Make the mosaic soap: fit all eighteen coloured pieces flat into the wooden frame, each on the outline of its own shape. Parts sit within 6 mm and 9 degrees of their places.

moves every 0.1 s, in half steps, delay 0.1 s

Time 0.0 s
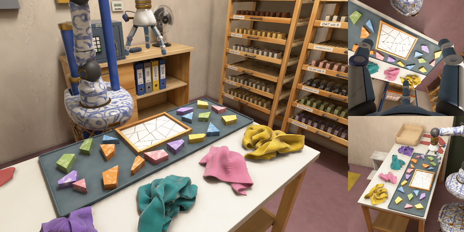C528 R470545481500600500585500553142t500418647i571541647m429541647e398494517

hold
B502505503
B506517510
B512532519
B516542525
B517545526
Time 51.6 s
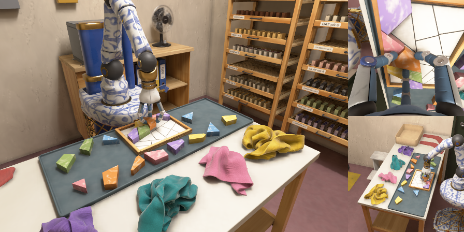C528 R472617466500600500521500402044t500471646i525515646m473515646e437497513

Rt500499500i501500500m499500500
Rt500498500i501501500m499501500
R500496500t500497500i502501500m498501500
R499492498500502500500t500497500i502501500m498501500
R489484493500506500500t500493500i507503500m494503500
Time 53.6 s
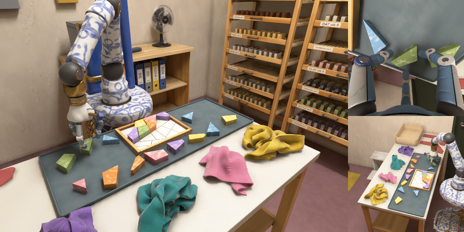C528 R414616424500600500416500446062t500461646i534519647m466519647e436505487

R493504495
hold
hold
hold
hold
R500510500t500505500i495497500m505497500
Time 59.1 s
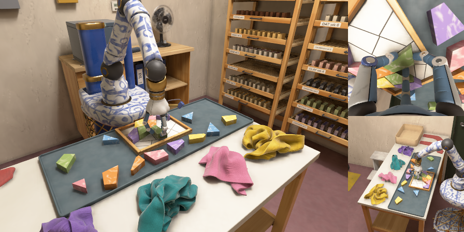C528 R482620446500600500451500413037t500472646i522512645m477513646e454505502

hold
hold
R500500500t500505499i496497499m504496499
R500502500t500501500i499499500m501499500
Rt500499500i501500500m499500500
Rt500499500i501501500m499501500
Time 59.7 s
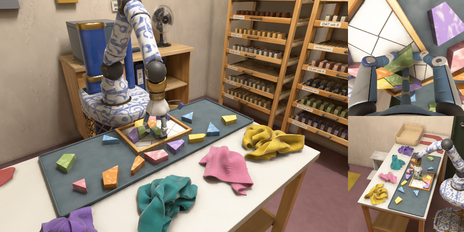C528 R482620446500600500451500413039t500471647i523513646m476513646e454505502

R500494500t500498500i502501500m498501500
R501486502t500497500i502501500m498501500
R501474502t500494500i506503500m494503500
R507464502500502500500t500493500i508505500m492504500
R527470504500506500500i507504500m493504500
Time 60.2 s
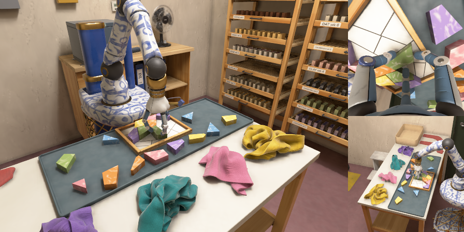C528 R483615446500600500451500413051t500465647i528516646m471516646e452504504

R549482509501512502500t500497500i505503500
R581492513501518502500e543518511
R605496516500524500500e559528511
R619500520499526498500
R624502521499528498500
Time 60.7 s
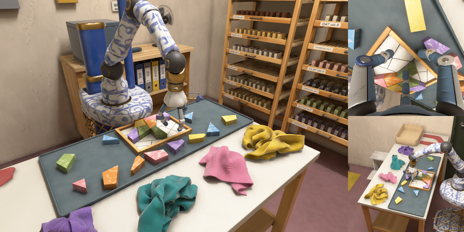C528 R509613450500600500434500425060t500462647i533519646m467519646e464509507

R624506521500528500500
R622512521502528499500
R603516518500524497500
R581516513500518497500
R550512507499510498500
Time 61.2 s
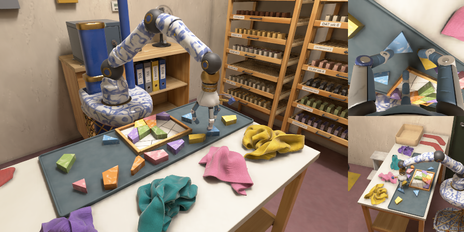C528 R537616455499600500420499441060t500462647i533519646m467519646e481523507

R525508502499506498500
R508502501
hold
hold
hold
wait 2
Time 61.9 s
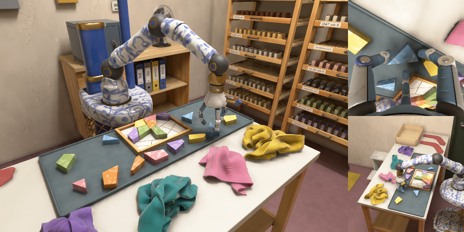C528 R539617455500600500419500442060t500462647i533519646m467519646e482526507

R500512500t500503500i498499501m502499501
R499522498t500509500i493496501m507497501
R500524497t500512500i490494500m510495500
R500520500t500502499i498499499m502499499
R500512500t500505499i493496498m507496498
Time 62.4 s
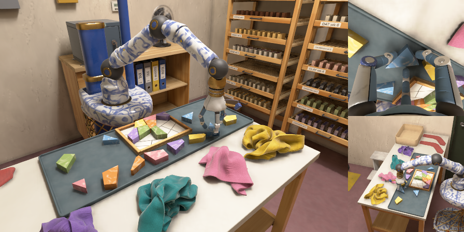C528 R539622455500600500419500442044t500470646i526515646m473515646e484527506

R500506500t500507498i491495497m510494497
hold
hold
hold
R500490500
R498478501
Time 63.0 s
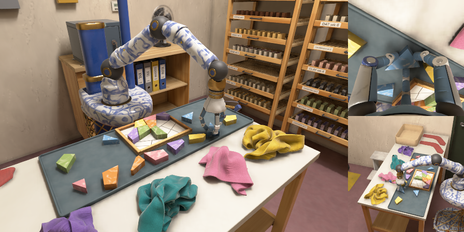C528 R539622455500600500419500442037t500473646i523513645m477514646e484527506

R494456502500494500500
R490438503500486500500
R478448508500468500500
R465468514500450500500
R453484516500432500500
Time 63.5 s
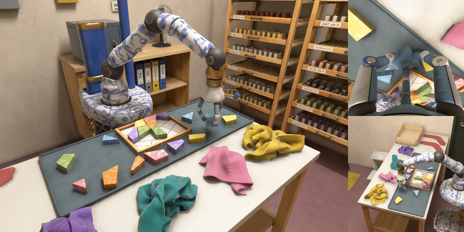C528 R534610457500600500434500425037t500473646i523513645m477513646e477519508

R444494518500420500500
R440500522500414500500
R440500522500412503500
R440498522500412503500
R440498522501412502500
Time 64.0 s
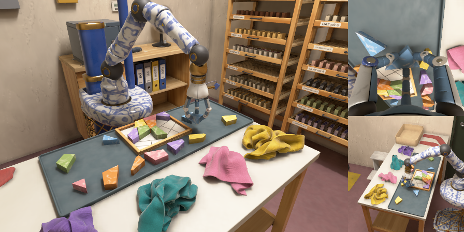C528 R519610462500600499508499400037t500473646i523513645m477513646e463508508

R439500520501412502500
R440500522501412502500
R441500520500412500500
R440498522498412501500
R440498522500412503500
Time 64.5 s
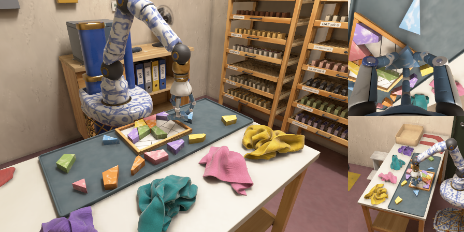C528 R500609469501600499584499446037t500473646i523513645m477513646e448501510

R441500520500412503500
R441504520501412502500
R444508521501416502500
R452512517500428503500
R462512514500442503500
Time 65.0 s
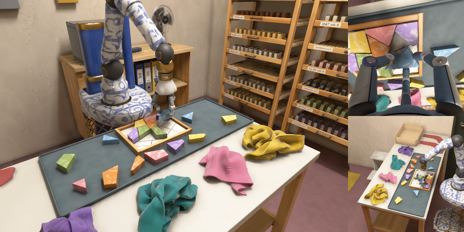C528 R487611474500600500599500513037t500473646i523513645m477513646e437497513

R476508509501464502500
R488504505500482500500
hold
hold
hold
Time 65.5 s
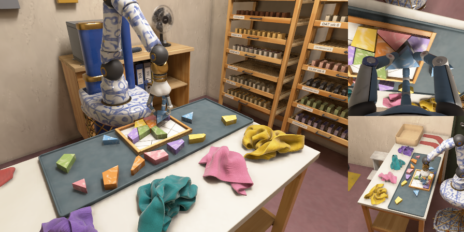C528 R483612475500600500595500530037t500473646i523513645m477513646e435496514

Rt500506498m506495497
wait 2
R497502500
R497504500
R497508500
R498510501
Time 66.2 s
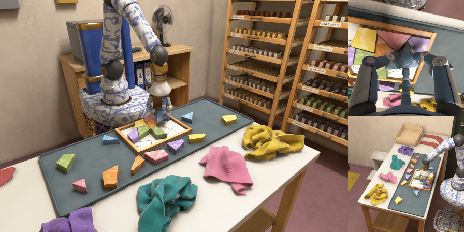C528 R483613475500600500595500530037t500473646i523513645m477513646e436496514

R498508501
R495506504
R494506505
R495506504
R498506504
